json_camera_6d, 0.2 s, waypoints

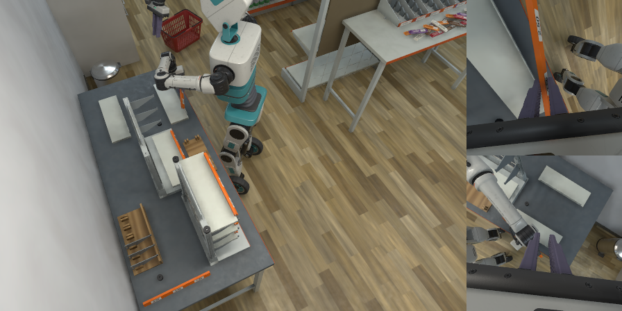R -435 -688 1890, -22 73 65, -74 -55 37, 20. L -340 -429 2180, 21 60 77, 97 -25 -7, 16. Base. Camera 1709, -1 -54 -84
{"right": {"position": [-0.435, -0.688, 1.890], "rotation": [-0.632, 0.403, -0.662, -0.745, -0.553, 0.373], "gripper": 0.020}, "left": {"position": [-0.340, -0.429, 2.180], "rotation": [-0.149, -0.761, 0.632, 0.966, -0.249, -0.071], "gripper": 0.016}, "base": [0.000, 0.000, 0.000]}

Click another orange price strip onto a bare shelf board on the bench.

{"right": {"position": [-0.435, -0.688, 1.890], "rotation": [-0.632, 0.414, -0.655, -0.747, -0.550, 0.373], "gripper": 0.020}, "left": {"position": [-0.352, -0.434, 2.216], "rotation": [-0.328, -0.758, 0.563, 0.938, -0.334, 0.095], "gripper": 0.000}, "base": [0.000, 0.000, 0.000]}
